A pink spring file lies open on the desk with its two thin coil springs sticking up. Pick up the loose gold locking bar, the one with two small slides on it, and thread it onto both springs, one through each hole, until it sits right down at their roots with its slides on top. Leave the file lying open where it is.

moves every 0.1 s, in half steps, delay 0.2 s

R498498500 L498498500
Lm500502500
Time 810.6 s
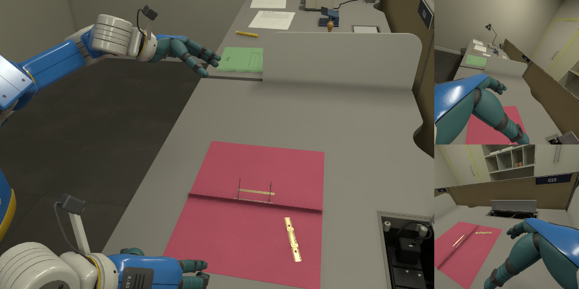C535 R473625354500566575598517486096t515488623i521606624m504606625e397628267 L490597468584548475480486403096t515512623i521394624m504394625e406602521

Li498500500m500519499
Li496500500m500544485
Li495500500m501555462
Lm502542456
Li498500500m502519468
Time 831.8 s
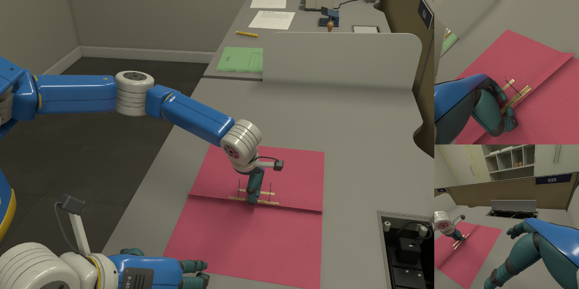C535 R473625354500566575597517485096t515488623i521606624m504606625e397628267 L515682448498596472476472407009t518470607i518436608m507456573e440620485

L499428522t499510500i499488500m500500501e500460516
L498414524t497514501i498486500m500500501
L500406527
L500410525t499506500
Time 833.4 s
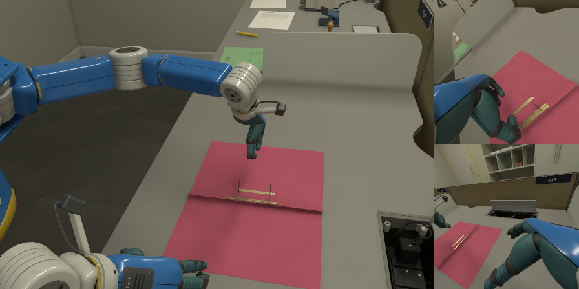C535 R473625354500566575597517485096t515488623i521606624m504606625e397628267 L516652457498596472476472407031t516485608i516421608m506457574e439606491

hold
hold
hold
hold
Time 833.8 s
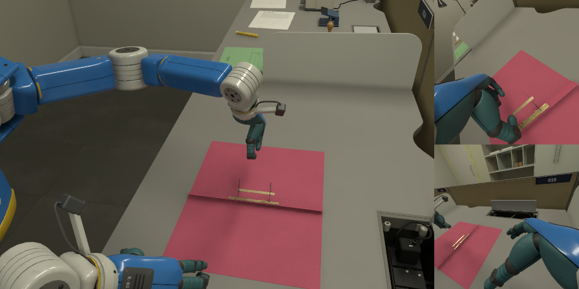C535 R473625354500566575597517485096t515488623i521606624m504606625e397628267 L516652457498596472476472407031t516485608i516421608m506457574e439606491

done
